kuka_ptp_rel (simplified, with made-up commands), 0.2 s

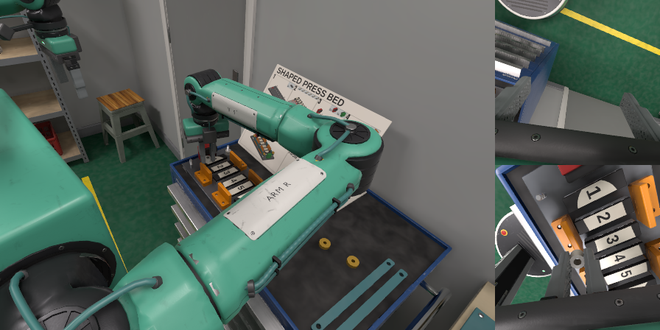R joints 95 6 -93 96 -85 88 26, 492 97 101, -1 -1 -100, 90 -44 -1, 16. L joints 26 107 7 137 125 -100 47, 297 380 275, 0 0 -100, 0 100 0, 110. Torso joints 693. Base. Camera 108 -388 593, 58 50 -64, 69 -73 5

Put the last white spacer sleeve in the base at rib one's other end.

R: PTP_REL {A1 -0.69, A2 -6.37, A3 -0.24, A4 -6.16, A5 -0.40, A6 -0.29, A7 0.22}
R: GRIP(8.7)
L: PTP_REL {A1 -0.24, A2 0.15, A3 0.21, A4 0.01, A5 0.07, A6 0.13, A7 0.01}
